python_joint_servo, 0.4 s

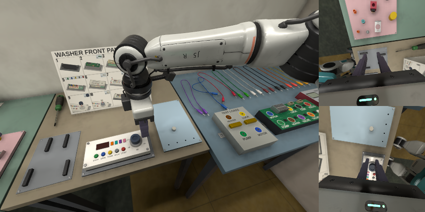R joints 106 2 -99 89 -74 81 -23, 396 67 87, 0 1 -100, -95 -31 -1, 23. L joints 136 98 -111 117 -83 114 -50, 300 468 147, 0 0 -100, 95 31 0, 38. Torso joints 276. Base. Camera 151 4 448, 71 3 -70, 4 -100 0
right.servo_j([1.851, 0.028, -1.733, 1.554, -1.289, 1.420, -0.405])
right.gripper.move(0.023)
left.servo_j([2.378, 1.706, -1.939, 2.043, -1.456, 1.997, -0.871])
left.gripper.move(0.038)
torso.move(0.276)
base.move(0.000, 0.000, 0.000)

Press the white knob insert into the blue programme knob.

right.servo_j([1.835, 0.269, -1.759, 1.617, -1.321, 1.441, -0.581])
